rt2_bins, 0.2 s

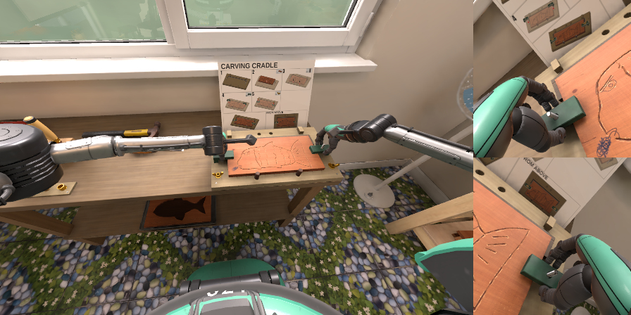R 528 -407 39, 1 0 -100, 100 -1 1, 35, tips 15 21 124, 24 72 125, 7 72 125, -10 40 65, -21 39 59. L 534 1 36, 5 0 -100, -100 0 -5, 35, tips 16 -22 124, 23 -71 125, 6 -72 125, -10 -40 65, -21 -39 59. Base. Head -6 44. Camera 141 -9 511, 61 -8 -79, -10 -99 1

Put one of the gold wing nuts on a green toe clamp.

0 118 125 144 128 128 128 179 128 129 128 127 127 128 128 127 128 128 128 128 128 128 128 117 131 145 128 130 128 166 127 130 128 129 126 128 128 126 128 128 128 128 128 128 128 128 128 128 128 128
